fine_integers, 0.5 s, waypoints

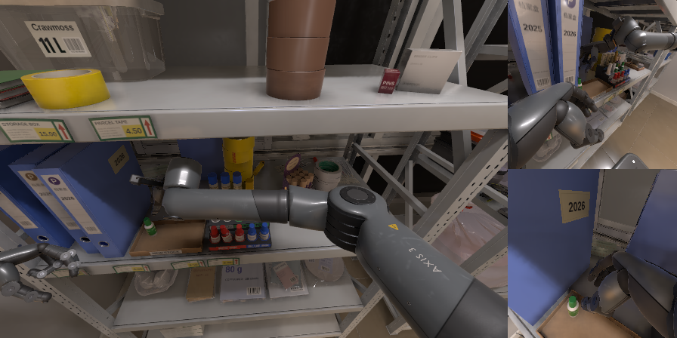R 530 322 1110, -18 46 -87, 93 36 0, 32, tips 17 22 124, 26 71 124, 6 71 125, -13 40 66. L 305 427 1104, -21 -67 -71, -95 31 0, 35, tips 17 -21 124, 26 -72 125, 6 -73 125, -13 -40 66. Base. Camera 138 5 1534, 81 4 -58, 5 -100 0
53005,32225,111039,-15173,-22098,-4005,3235,1696,2241,12372,2575,7132,12443,560,7120,12472,-1313,4044,6634,30500,42711,110446,14396,-19745,5957,3509,1664,-2108,12367,2583,-7231,12503,560,-7302,12512,-1311,-4016,6626,0,0,0

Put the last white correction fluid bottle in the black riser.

50982,33934,109693,-15193,-22094,-4033,3197,1698,2265,12400,2529,7140,12439,560,7124,12468,-1322,4041,6584,30465,42705,110451,14392,-19748,5960,3497,1674,-2132,12363,2617,-7232,12502,560,-7306,12508,-1336,-4079,6561,2,0,3
